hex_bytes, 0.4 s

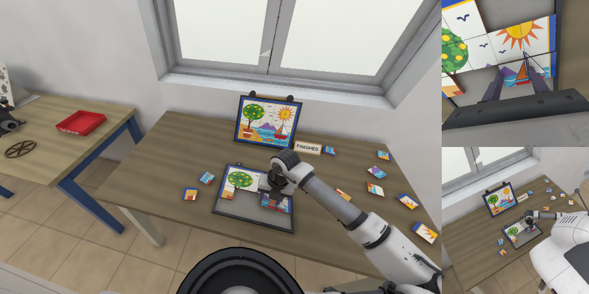R 187 601 313, 1 100 0, 97 -1 -26, 54. Base. Camera 634, 0 71 70, 100 0 0

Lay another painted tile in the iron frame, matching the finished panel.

7FF80981B800800800669800800800
